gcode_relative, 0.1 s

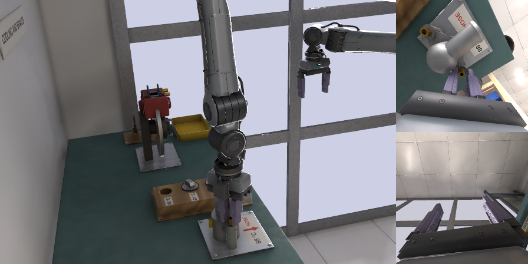R 391 30 180, 0 0 -100, 0 100 0, 94. L -77 605 96, 0 0 -100, -84 -54 0, 22. Base. Camera -894 980 715, 86 -32 -40, -38 -92 -7

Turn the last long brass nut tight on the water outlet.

T2 G91 G1 X0.0 Y0.0 Z0.0 A0.0 B0.0 C0.0 S27.3
